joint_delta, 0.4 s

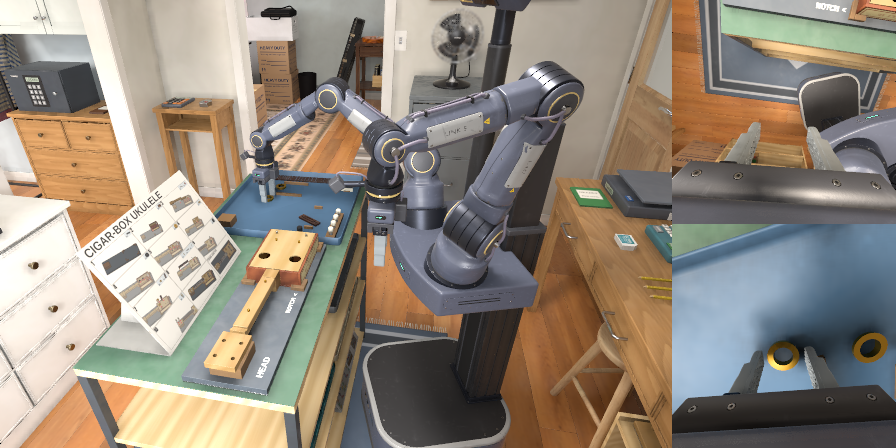R joints 13 51 -25 64 2 58 1, 540 -442 872, 0 0 -100, -49 -87 0, 51. L joints 35 -11 26 108 -16 79 -24, 300 328 1116, 0 0 -100, -30 -96 0, 58. Torso joints 521. Base. Camera 479 1031 1606, -11 -85 -51, -99 14 -2

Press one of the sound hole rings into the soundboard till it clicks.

R499501499501499499502451 B500500500
